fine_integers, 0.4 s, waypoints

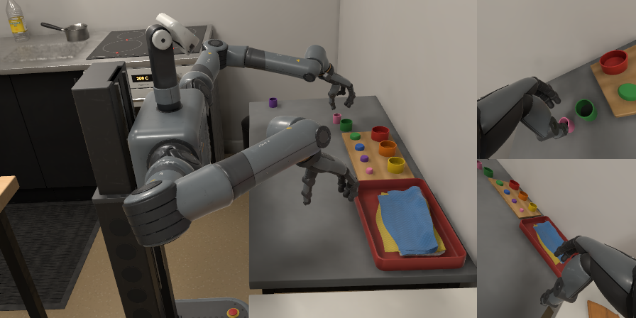R 426 -190 179, -1 0 -100, 95 32 -1, 79, tips 16 -1 124, 28 95 125, 6 95 124, -17 95 121. L 593 519 82, -1 0 -100, -95 -33 1, 43, tips 17 -17 123, 26 -76 125, 6 -77 124, -13 -40 67. Base. Camera 268 -1098 829, -4 86 -51, 100 1 -7
42556,-19011,17934,-18180,-25468,58,7941,1620,-107,12351,2795,9470,12478,560,9499,12446,-1691,9503,12097,59285,51866,8157,25519,-18195,-78,4292,1703,-1717,12344,2620,-7615,12480,560,-7702,12448,-1309,-4009,6657,0,0,0

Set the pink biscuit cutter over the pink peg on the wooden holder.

42553,-19026,17936,-18182,-25470,61,7949,1646,-17,12358,2788,9488,12476,560,9518,12447,-1680,9488,12094,58386,53061,6695,25522,-18182,-83,4319,1711,-1689,12343,2619,-7702,12480,560,-7753,12472,-1311,-4010,6675,1,0,1
